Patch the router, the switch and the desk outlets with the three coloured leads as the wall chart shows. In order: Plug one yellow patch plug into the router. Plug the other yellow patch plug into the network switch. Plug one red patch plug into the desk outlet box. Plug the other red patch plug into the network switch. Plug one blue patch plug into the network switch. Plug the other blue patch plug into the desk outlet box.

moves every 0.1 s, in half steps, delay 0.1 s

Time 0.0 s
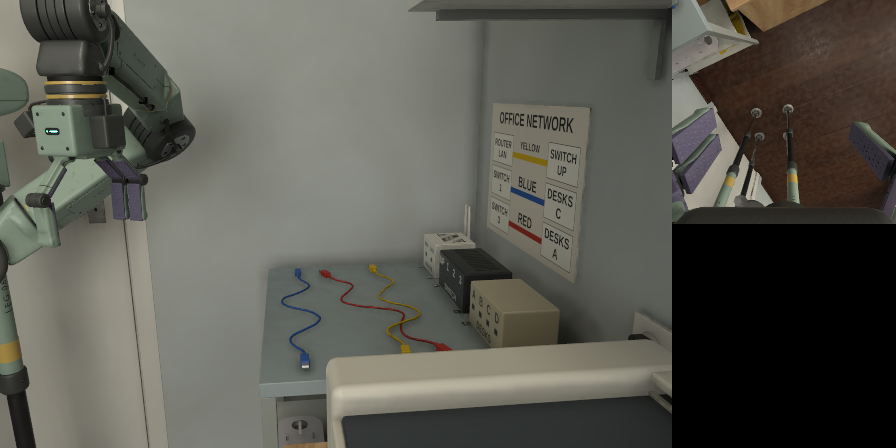C513 R427537406500600500469500405120e423512489

hold
B504500504
B513500516
B527501532
B541501547
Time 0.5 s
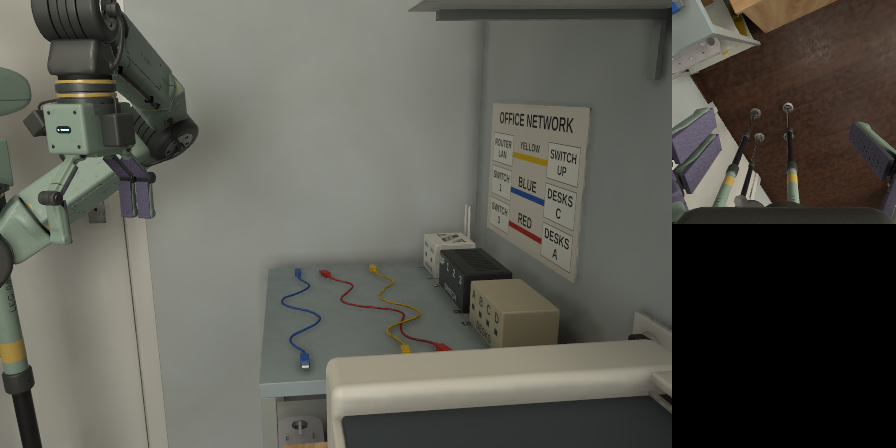C513 R434537410500600500473500404120e427512493

B552502559
B557503566
B561504571
B561504572
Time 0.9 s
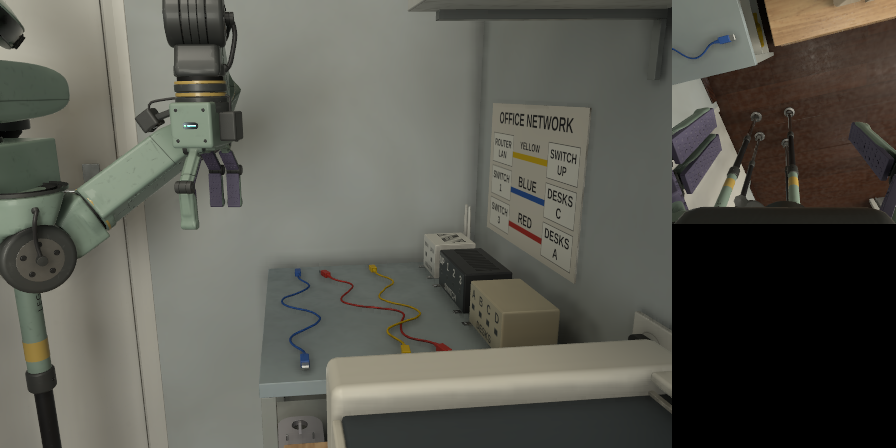C513 R461537428500600500489500401120e439512506

B557503568
B550502559
B540502547
B530501535
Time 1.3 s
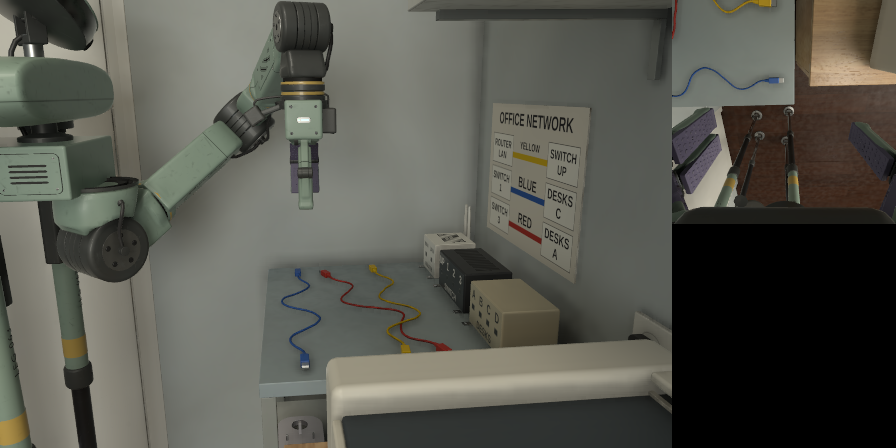C513 R490538454500600500508500400120e453512527

B515500518
hold
hold
hold
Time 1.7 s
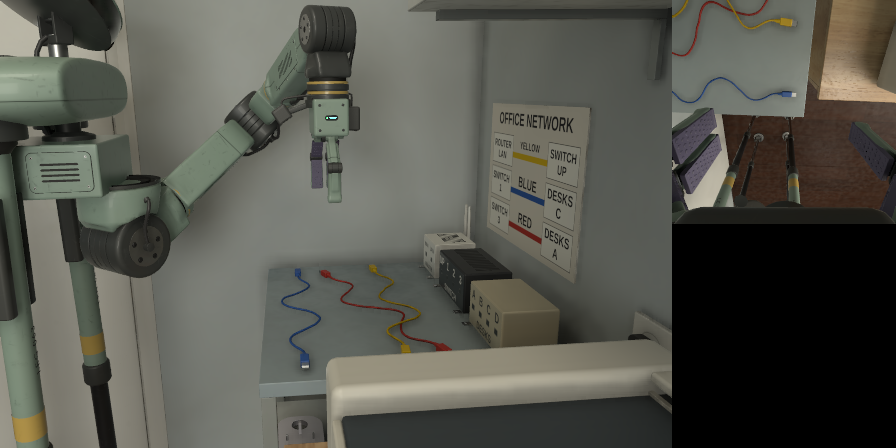C513 R496537461500600500512500401120e457512535

hold
hold
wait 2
R499502498
R498504494496500501500
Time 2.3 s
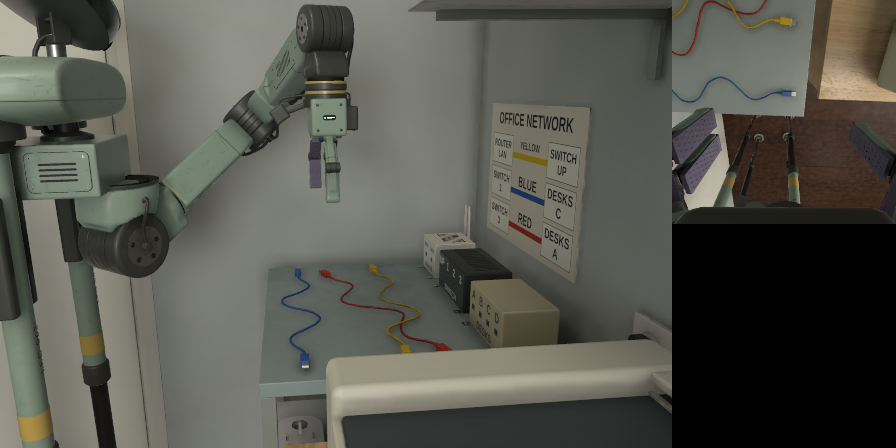C513 R495537461500600500512500401120e457512535

R495506491493500504500
R493508485489498505500e497504505
R492510480487498506500e494502506
R488512474484498509500e496506507
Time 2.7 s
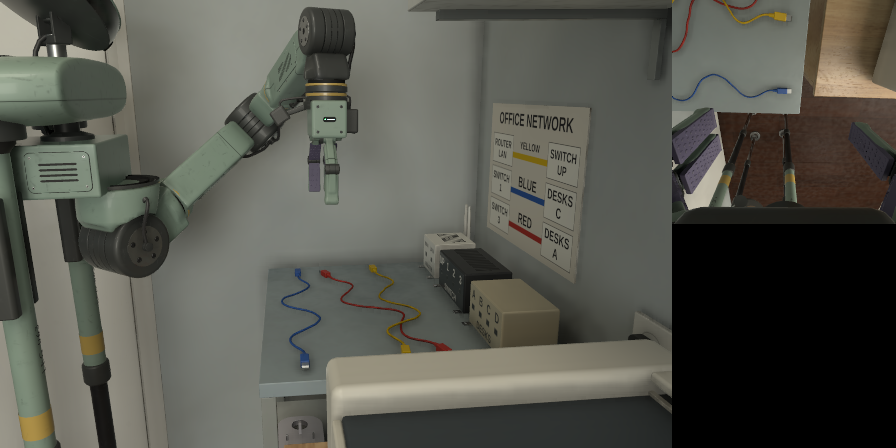C513 R495539458497600494513495401120e457513535

R486514469480496510500e497512511
R485514465477494513500e498514513
R482512462473494514500e496516514
R480508456470492518500e495518516
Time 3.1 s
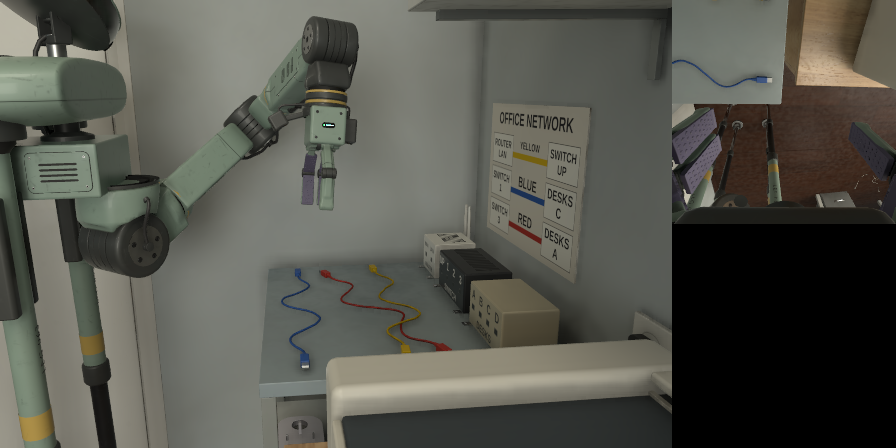C513 R492541453491598482516484403120e456515537

R477506451467490521500e495518516
R475500447463488524500e493520519
R477494444460484527500e492524521
R481484443458482527500e492528521
